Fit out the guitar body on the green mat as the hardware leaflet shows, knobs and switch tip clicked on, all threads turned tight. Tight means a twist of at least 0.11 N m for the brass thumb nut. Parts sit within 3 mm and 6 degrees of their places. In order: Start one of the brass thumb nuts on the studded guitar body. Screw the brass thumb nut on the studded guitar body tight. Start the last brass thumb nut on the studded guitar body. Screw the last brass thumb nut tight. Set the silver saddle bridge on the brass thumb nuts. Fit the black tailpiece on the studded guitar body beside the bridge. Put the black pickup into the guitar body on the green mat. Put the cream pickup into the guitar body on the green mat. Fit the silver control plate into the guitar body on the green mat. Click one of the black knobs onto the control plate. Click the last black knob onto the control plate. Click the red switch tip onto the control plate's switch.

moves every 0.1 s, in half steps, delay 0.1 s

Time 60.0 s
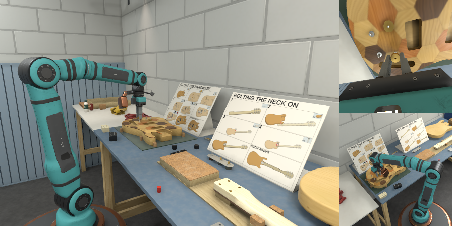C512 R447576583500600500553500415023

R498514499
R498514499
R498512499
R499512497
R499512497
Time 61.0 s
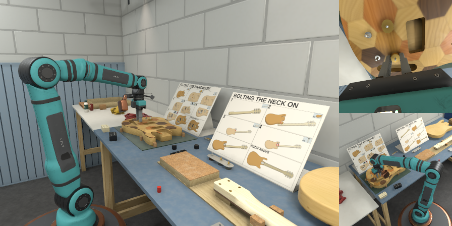C512 R447581583500600500552500415023

R498500499500622500500
R498500499500632500500
R498500499500634500500
R499500497500636500500
R499500497502636501500
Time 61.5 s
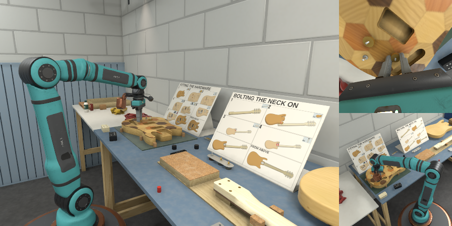C512 R447581583500600500470500405023

R499500497502638501500
R499500497500636500500
R499500497500636500500
R499500497500636500500
R499500497500632500500
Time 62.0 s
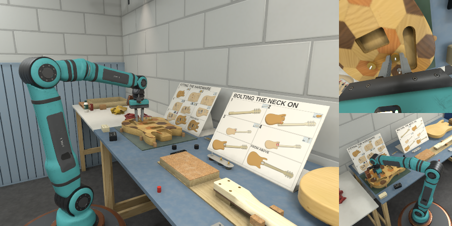C512 R447581583500600500404500472023

R499500497500608500500
R499500497500580500500
R499500497500558500500
R499500497500548500500
R499500497500546500500
